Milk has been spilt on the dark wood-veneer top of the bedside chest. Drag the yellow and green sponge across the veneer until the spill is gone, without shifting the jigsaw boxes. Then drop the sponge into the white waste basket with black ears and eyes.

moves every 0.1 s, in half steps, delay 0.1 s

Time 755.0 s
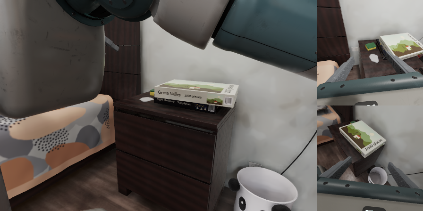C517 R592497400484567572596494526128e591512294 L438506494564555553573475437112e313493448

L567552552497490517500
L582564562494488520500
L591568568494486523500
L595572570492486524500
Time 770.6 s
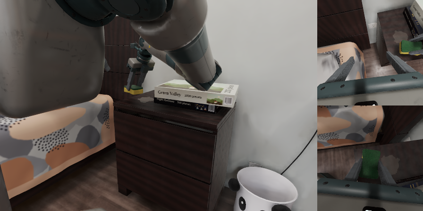C517 R465550493468587538576500564052e534517402 L418529514531584545583500444113e320495454

R587388475500532500500
R607394470500536500500e563464479
R622408466501536501500e570470469
R634428460501536501500
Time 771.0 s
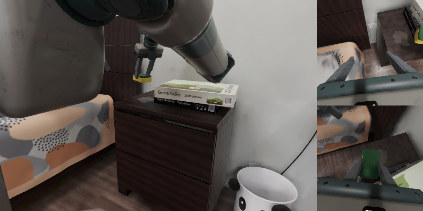C517 R479533490475586544586500550052e542510400 L418528513531584545583500444113e320495454

R644448459500536500500
R649466456500534500500
R651480455500532500500
R652490453500532500500
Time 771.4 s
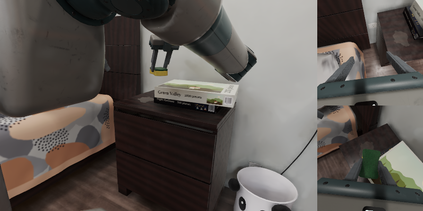C517 R501525484483586548594500533052e555508393 L418529513531584545583500444113e320494454

R652496453500530500500
R654498452500530500500e568510424
R654498452500530500500
R655498454500532500500
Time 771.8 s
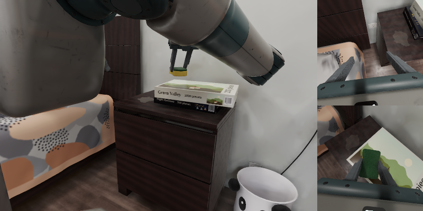C517 R524524477491586551598500517052e567508381 L418529513531584545583500444113e320494454

R655498454501532499500
R655498454501532499500
R655498451501532499500
R655498451500530500500
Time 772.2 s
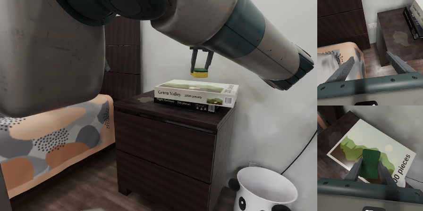C517 R548524470500585552600500500052e577508369 L418528513531584545583500444113e320494454

R655500451500530500500
R654502452501532499500
R654510452501532499500
R651518452501532499500
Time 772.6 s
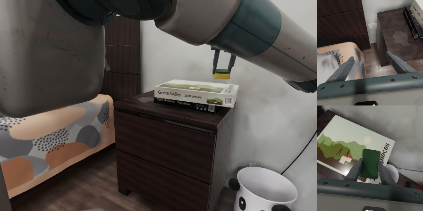C517 R572525463508585551599500484052e584507357 L418528513531584545583500444113e320494454

R649530451501532499500
R645546452501532499500
R641560453501534499500
R631576457501532499500
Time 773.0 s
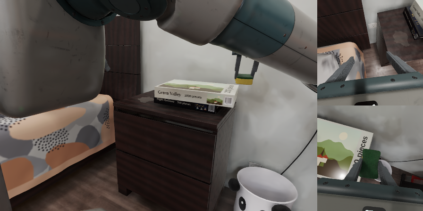C517 R595530456517585550594500467052e588507346 L418528513531584545583500444113e320494454

R622590460501532499500
R607606464501530499500
R595618467501528499500
R578630472501524499500
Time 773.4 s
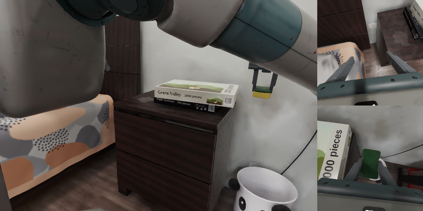C517 R612542451524585547589500454052e589512339 L418528513531584545583500444113e320494454

R566638476500522497500e478560485
R551644481500520497500
R538648485501518499500
R528650489501516499500
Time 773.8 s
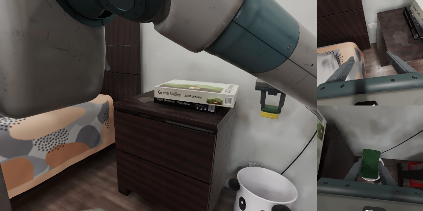C517 R625566447531585543581500442052e586520336 L418528513531584545583500444113e320494454

R521652491501516499500
R516652490501516499500
R513654493501514499500
R513652493501514499500
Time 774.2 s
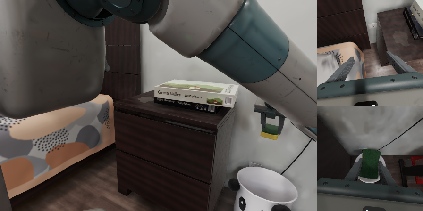C517 R629590446535585541576500435052e581529336 L418528513531584545583500444113e320494454

R513652493500514497500
R513646493500512497500
R510634493500512497500
R509606495501510499500
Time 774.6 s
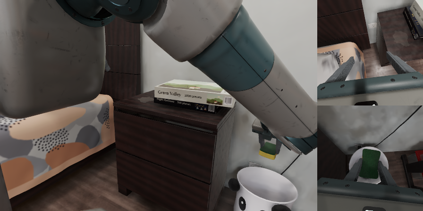C517 R631613445538584538571500430052e574537341 L418528513531584545583500444113e320494454

R504576496
R501542499
hold
hold
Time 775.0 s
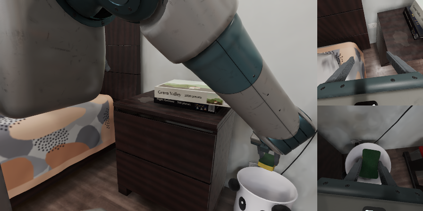C517 R632626444539584537569500427052e569541347 L418528513531584545583500444113e320494454

hold
hold
hold
hold
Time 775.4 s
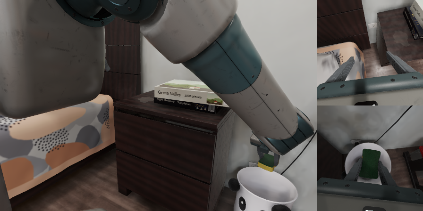C517 R632626444540584537569500427052e568541348 L418528513531584545583500444113e320494454

hold
hold
hold
R497496500500500500540
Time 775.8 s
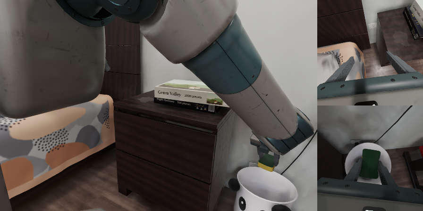C517 R632626444540584537569500427052e568541348 L418528513531584545583500444113e320494454

R497498500500500500540
R500498500500500500540
R500498500500500500540
R500498500500500500534
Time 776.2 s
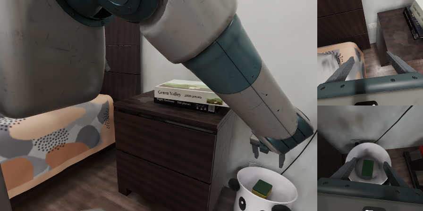C517 R632626444540584537569500427109e568541348 L418528513531584545583500444113e320494454

R499498499
R497494497
R493486493
R488470487
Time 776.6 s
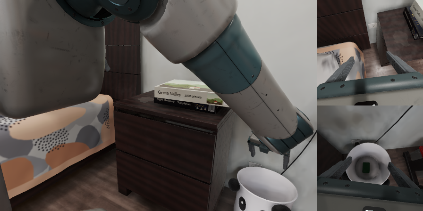C517 R632626444540584537569500427128e568541348 L418528513531584545583500444113e320495454

R479450478
R471428470499500501500
R461410462
R457404458499500504500
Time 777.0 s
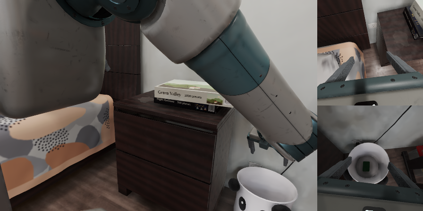C517 R629618441540584537568499427128e571541341 L418528513531584545583500444113e320494454

R458406460
R464422465
R472440474497500503500
R483462483
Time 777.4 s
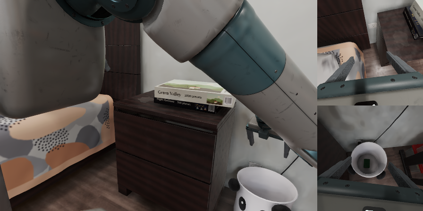C517 R622605436539585536568500427128e576539329 L418528513531584545583500444113e320494454

hold
R497490494
hold
hold
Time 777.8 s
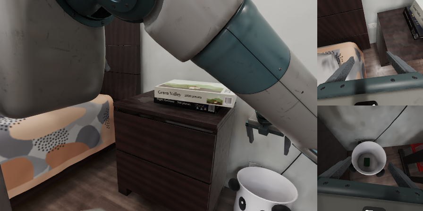C517 R621601434538585535568500427128e578538327 L418528513531584545583500444113e320495454

hold
hold
hold
hold
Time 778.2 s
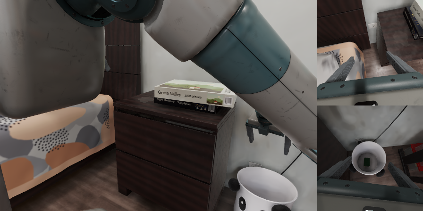C517 R621601434538585535568500427128e578537327 L418528513531584545583500444113e320495454

hold
hold
hold
hold
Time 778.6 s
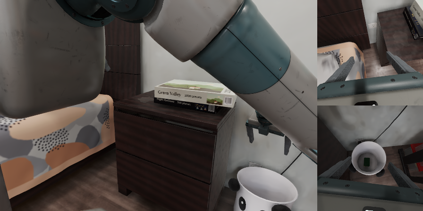C517 R621601434538585535568500427128e578537327 L418528513531584545583500444113e320495454

hold
hold
hold
hold
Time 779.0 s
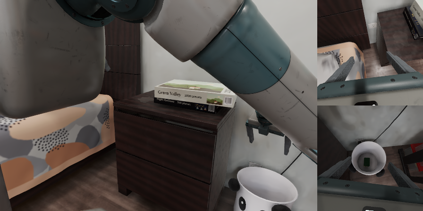C517 R621601434538585535568500427128e578537327 L418528513531584545583500444113e320495454

hold
hold
hold
hold
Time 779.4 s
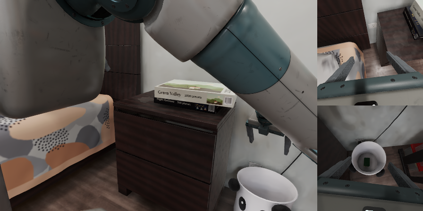C517 R621601434538585535568500427128e578537327 L418528513531584545583500444113e320495454

done
